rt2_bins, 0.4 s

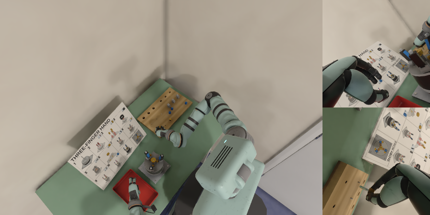R 478 -242 882, 53 -66 -53, 78 62 0, 1, tips 13 30 104, 13 49 106, 6 38 54. L 391 123 957, 34 -47 -82, -71 44 -55, 24, tips 13 -21 104, 18 -58 105, 4 -58 105. Base. Camera 130 259 2086, 30 -44 -85, -84 -54 -1

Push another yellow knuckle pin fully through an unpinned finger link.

0 129 148 174 159 153 163 255 128 128 128 128 128 128 128 128 128 128 128 128 128 128 128 179 128 128 128 128 128 128 128 128 128 128 128 128
